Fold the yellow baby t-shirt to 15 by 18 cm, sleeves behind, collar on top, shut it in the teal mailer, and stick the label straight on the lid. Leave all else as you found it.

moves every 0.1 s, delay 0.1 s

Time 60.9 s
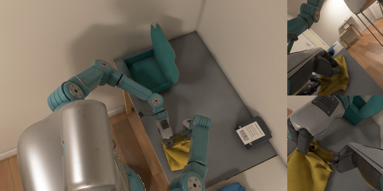C564 R558804340508591458482542589000t514538625i521549625m506550626e540731274 L531804332517591461464542583000t515462625i520448626m504452625e456747397

L496501499
R500500501
L499500499
hold
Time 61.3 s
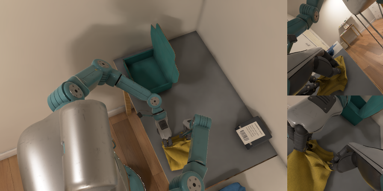C564 R558804340508591459482542589000t514538625i521549625m506550626e540731274 L530804331517591461463542583000t515462625i520448626m504452625e454747397

hold
R500500500501500500500t505533484m499489494 Lt504467484
Rt503522490i498489495m499496496 L500500500501500501500t503478490i499512494m500502497
R500500500501500500500t502501497i500507500m499510499 L499500501t501499497i500494499m500488500
R500499501502500500500t501485500i500520500m498517500 L499499501502500500500t500515500i501484501m500483501
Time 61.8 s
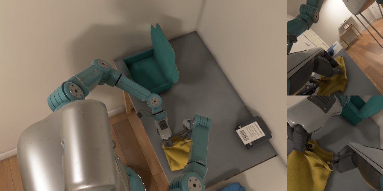C564 R558804340508591459482541589000t514539625i521549625m506550626e540731274 L530804331517591462463542583000t515462625i520448626m504451625e455747398

R499499502t502482500i501520500m498520500 L499500502t501518500i501485499m501479500
R499500502501500501500t500482500i500519499m499515500 L500500502501500501500t500518501i501484500
R498500502502500501500t500493500i500508500m499507500 L499500503501500501500t500507500i500492499m500493500
R499500502i500502500 L499499503502500501500i500497500
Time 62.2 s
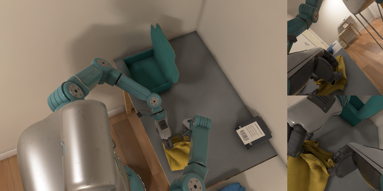C564 R557804341508592461482540590031t515523624i521569625m504570625e540731273 L529804332516592464463540584030t515477624i521432625m504430625e455746398

R499500503502500500500 L499499502502500501500t500499500
R498499504503500500500t500501500m500499500 L499499503502500501500
R498499504503500501500 L499499504503500501500
R498499505503500501500 L499499504503500501500
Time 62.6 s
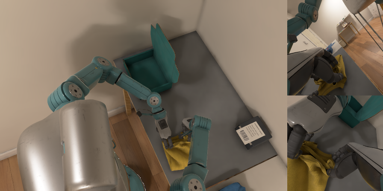C564 R557804343507593464482536591035t515522624i521572625m504572625e541732272 L529804333515593466462537585034t515478624i521429625m504428625e455745399

R498500507504500501500 L498500505503500502500
R498500508504500501500 L497499506504500502500
R498499506503500501500 L498499506504500501500
R499498505504500500500 L498499506503500502500
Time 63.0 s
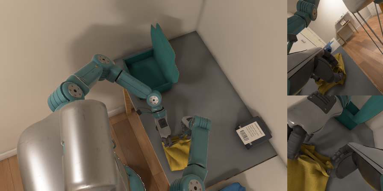C564 R556804345506595469481531593034t515522624i521571625m504571625e540732272 L528804336513595471462531587034t515478624i521429625m504428625e455742401

R500497502506500501500 L498498505504500503500
R501495500507500501500e510500486 L499495504506500503500e506488507
R501491499507500502500 L499492504507501503500e508485508
R501487499508500502500 L499489505508500503500
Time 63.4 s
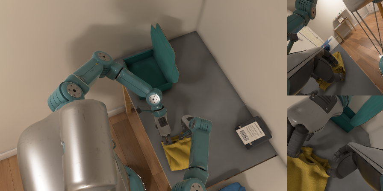C564 R556802347505597477481524595034t515522624i521571625m504571625e542733269 L527803338509597478461524589034t515478624i521429625m504428625e457739403

R501485499508500502500 L498488506508500503500
R502484498508500502500 L499486505508500504500
R502486497507500502500 L500486505508501504500
R503489496505500501500 L501487505509502504500
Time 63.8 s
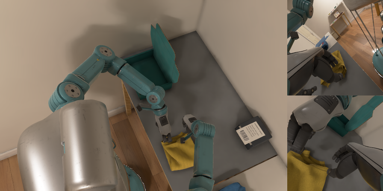C564 R556796347502599488480512597034t515522624i521571625m504571625e547733261 L526798341505599489460512591034t515478624i521429625m504428625e459733406

R505490492504500501500 L501488506510503504500
R508490487503500501500 L501487506510503504500
R511491481503500501500 L501486506510503504500
R513492477503500501500 L502486507510503504500
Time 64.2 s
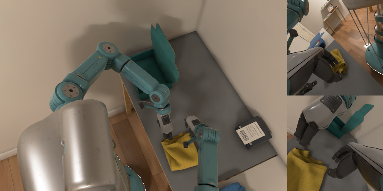C564 R558791344501600495480505598034t515522624i521571625m504571625e550733254 L527792344499600504463496593034t515478624i521429625m504428625e464728406

R514492474503500501500 L503486508510503504500
R513492475503500501500 L503486507509503504500
R509495484 L501491504
L500497501502501501500
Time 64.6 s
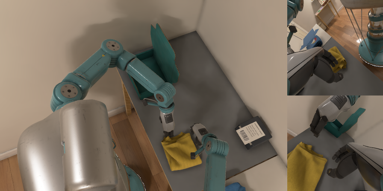C564 R564788333500600500480500598034t515522624i521571625m504571625e553734242 L527786348494598518468481593034t515478624i521429625m504428625e470723406

L500500501
hold
R500501499 L500500501t500501500i500499500m500499500
R500501498 L499499505
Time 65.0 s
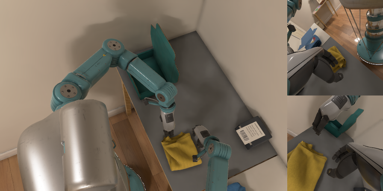C564 R565787332500600500480500598034t515522624i521571625m504571625e553734241 L527785348493598520469479593034t515478624i521429625m504428625e471723406

R500501497 L499498511
R500501496500499500500 L499497515500499500500
R500501495e502497496 L498497517
R500501495 L498497519500499500500
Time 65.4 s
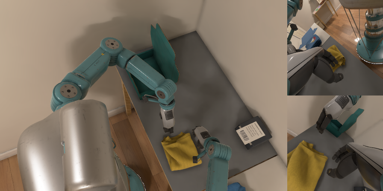C564 R565788331500600500480500598034t515522624i521571625m504571625e553734240 L527784352493598520468479593036t515479624i521428625m504428625e468722407

R501501495 L498497521
R501502494 L498498523500499500500
R501502493 L497499524
R500502493 L496499525500499500500
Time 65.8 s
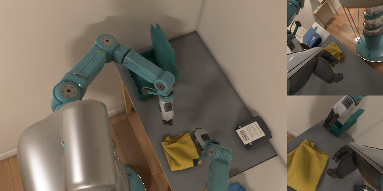C564 R565788329500600500480500598034t515522624i521571625m504571625e553733237 L526783361493598519467479592036t515479624i521428625m504428625e463720410

R500502493500499500500 L497499526500498500500
R501502493 L497499527
R501502492 L496500528500499500500e489493505
R501502492 L496500528500499500500
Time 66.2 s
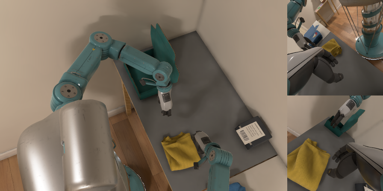C564 R565789326500600500479500598034t515522624i521571625m504571625e553734234 L525783372493598519465480591036t515479624i521428625m504428625e458718412

R501502492 L497500529500498500500
R500502492500499500500 L496501530499499500500
R500502492 L495503533498499499500
R501502492 L495506533498499499500
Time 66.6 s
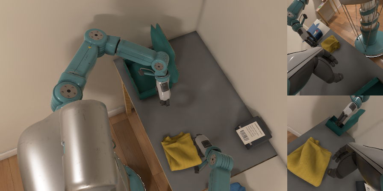C564 R565790322500600500478500598034t515522624i521571625m504571625e553734231 L523783385493598518464480591036t515479624i521428625m504428625e453716414

R501502493 L495508533498498499500
R500502493 L496510529
R500502492 L496511524498499499500
R501502492500499500500 L497512516498499499500
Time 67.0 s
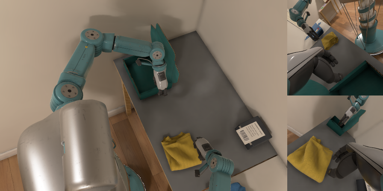C564 R566791319500600500478500597034t515522624i521571625m504571625e553734228 L521786399494599515461484591036t515479624i521428625m504428625e450717414

R501502493 L499513510
R501502494 L500515505499499499500
R501502494 L501517503498500499500
R500502495 L500519502
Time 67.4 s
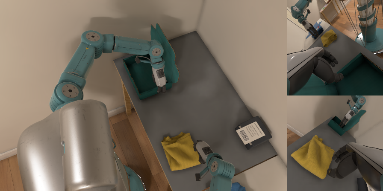C564 R566792316500600500477500597034t515522624i521571625m504571625e553735226 L521792404495599512460487591036t515479624i521428625m504428625e450720413

R500502495 L500520502499500500500e506506497
R500501496 L500519501
R500501497 L500515500499500499500
R500500498 L500509500
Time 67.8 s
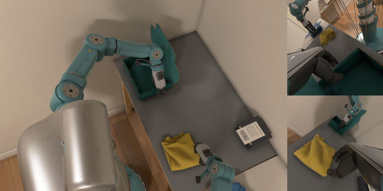C564 R566792314500600500477500597034t515522624i521571625m504571625e552735224 L521800404495599510460489591036t515479624i521428625m504428625e452723412

R500500499
hold
hold
Lt500495500i500504500m500505500
hold
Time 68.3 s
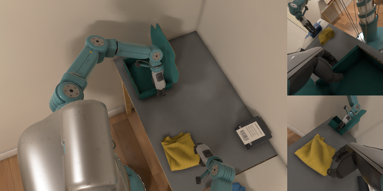C564 R566793313500600500477500597034t515522624i521571625m504571625e552735223 L521802404496600509460490591036t515479624i521428625m504428625e453724411

Li500504500m500505500
Lt500496500i500504500m500505500
Lt500496500i500504500m500505500
Li500504500m500505500
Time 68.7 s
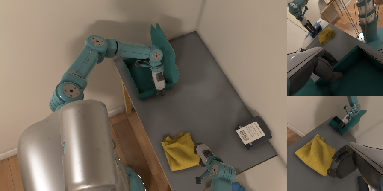C564 R566793313500600500477500597034t515522624i521571625m504571625e552735223 L521802404496599509460490591026t515474624i521433625m504433625e453724411

Lt500496500i500504500m500506500
Lt500496500i500504500m500505500
Lt500496500i500504500m500506500
Lt500496500i500504500m500506500
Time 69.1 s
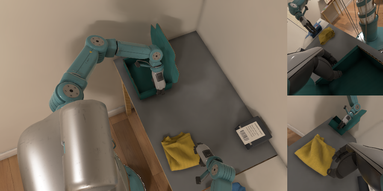C564 R566793313500600500477500597034t515522624i521571625m504571625e552735223 L521802404496599509460490591015t515469624i521438625m504440626e453724411

Lt500496500i500504500m500501499
Lt500498500i500504500
Lt500501500i500504500
Li500505500
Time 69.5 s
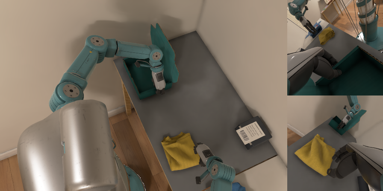C564 R566793313500600500477500597034t515522624i521571625m504571625e552735223 L521802404496599509460490591009t515466625i521442625m504442625e453724411

Lt500496499i500501499m500501500
Lt500491498i500502499m500502500
L500501500t501487496i500504498m500503499
hold
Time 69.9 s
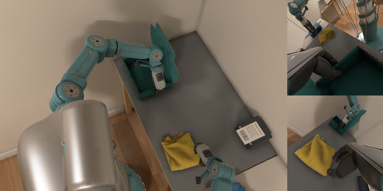C564 R566793313500600500477500597034t515522624i521571625m504571625e552735223 L521802404496599509460490591008t515466624i521443625m504443625e453724411

Lt501490497i499507498m500504499
hold
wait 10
L501500498
L502500497
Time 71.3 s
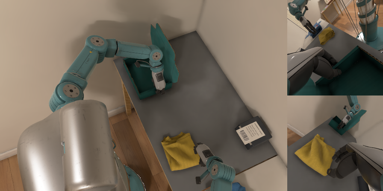C564 R566792313500600500477500597034t515522624i521571625m504571625e552735223 L521802404496600509460490591006t515464624i521444625m504444625e453724411

L502500495
L502500495
L502500495
L503500496
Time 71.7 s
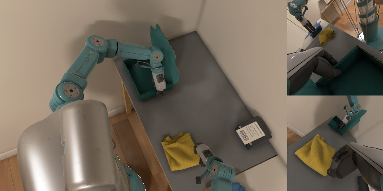C564 R566793313500600500477500597034t515522624i521571625m504571625e552735223 L521802403496599509460490591006t515465624i521444625m504444625e453724411

hold
hold
hold
L502500496
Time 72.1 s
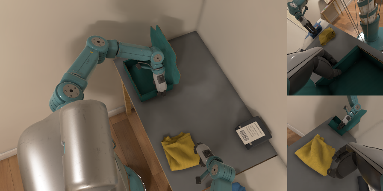C564 R566792313500600500477500597034t515522624i521571625m504571625e552735223 L522802401496600509460490591005t515465624i521444625m504444625e454725411

L504500491
L506500488
L508500487
L509500485
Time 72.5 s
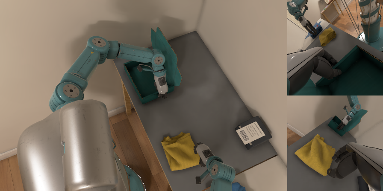C564 R566792313500600500477500597034t515522624i521571625m504571625e552735223 L524802398496599509460490591005t515465624i521444625m504444625e454725411

L509500483
L509500482
L510500481500501500500
L511500481
